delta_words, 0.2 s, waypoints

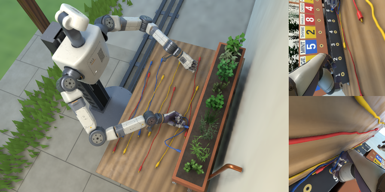R 95 1383 440, 87 16 -47, 33 54 77, 4, tips 15 36 124, 24 57 126, 7 53 126, -10 40 66, -21 39 59. L 199 1332 839, 71 67 22, -29 0 96, 16, tips 17 -25 107, 17 -69 108, 6 -43 74, -10 -40 66, -21 -39 60. Base. Camera 1422, -9 90 42, 99 10 0

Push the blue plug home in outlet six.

R right 1 up 1 near 1 close 3t500505500i500500500m500502500r500500500l500500500 L right 0 open 1t500500500i500501500m500500500r500500500l500500500 B500500500
